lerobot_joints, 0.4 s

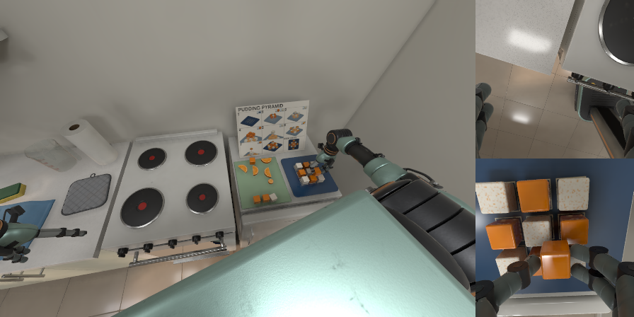R joints -6 56 73 59 -79 91, 354 -597 75, -7 3 -100, -27 -96 -1, 30, tips 0 -23 146, 12 24 147, -12 24 147. L joints 4 59 107 62 -102 105, 419 457 244, 0 0 -100, 0 -100 0, 126, tips 0 75 145, 12 -74 147, -12 -74 147. Torso joints 888. Base. Head -24 54. Camera 120 -30 790, 54 -24 -81, -41 -91 0
{"right_j1.pos": -5.6, "right_j2.pos": 55.9, "right_j3.pos": 72.9, "right_j4.pos": 59.3, "right_j5.pos": -79.1, "right_j6.pos": 90.9, "right_grip.pos": 24, "right_thumb_x.pos": 0.0, "right_thumb_y.pos": -23.3, "right_thumb_z.pos": 145.8, "right_index_x.pos": 11.5, "right_index_y.pos": 24.1, "right_index_z.pos": 146.5, "right_middle_x.pos": -11.5, "right_middle_y.pos": 24.3, "right_middle_z.pos": 146.6, "left_j1.pos": 3.6, "left_j2.pos": 59.4, "left_j3.pos": 107.4, "left_j4.pos": 61.5, "left_j5.pos": -102.2, "left_j6.pos": 105.2, "left_grip.pos": 100, "left_thumb_x.pos": 0.0, "left_thumb_y.pos": 75.1, "left_thumb_z.pos": 145.4, "left_index_x.pos": 11.5, "left_index_y.pos": -74.1, "left_index_z.pos": 146.5, "left_middle_x.pos": -11.5, "left_middle_y.pos": -74.1, "left_middle_z.pos": 146.5, "t1.pos": 888.1, "forward.pos": 0.0, "left.pos": 0.0, "turn_left.pos": 0.0, "pan.pos": -24.0, "tilt.pos": 53.7}

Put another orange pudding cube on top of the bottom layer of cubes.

{"right_j1.pos": -6.6, "right_j2.pos": 58.8, "right_j3.pos": 77.5, "right_j4.pos": 61.6, "right_j5.pos": -81.0, "right_j6.pos": 94.5, "right_grip.pos": 31, "right_thumb_x.pos": 0.0, "right_thumb_y.pos": -28.6, "right_thumb_z.pos": 145.9, "right_index_x.pos": 11.5, "right_index_y.pos": 27.5, "right_index_z.pos": 146.5, "right_middle_x.pos": -11.5, "right_middle_y.pos": 27.0, "right_middle_z.pos": 146.6, "left_j1.pos": 3.7, "left_j2.pos": 59.3, "left_j3.pos": 107.3, "left_j4.pos": 61.5, "left_j5.pos": -102.2, "left_j6.pos": 105.2, "left_grip.pos": 100, "left_thumb_x.pos": 0.0, "left_thumb_y.pos": 75.1, "left_thumb_z.pos": 145.4, "left_index_x.pos": 11.5, "left_index_y.pos": -74.1, "left_index_z.pos": 146.5, "left_middle_x.pos": -11.5, "left_middle_y.pos": -74.1, "left_middle_z.pos": 146.5, "t1.pos": 888.1, "forward.pos": -0.1, "left.pos": -0.1, "turn_left.pos": 0.0, "pan.pos": -24.0, "tilt.pos": 53.7}
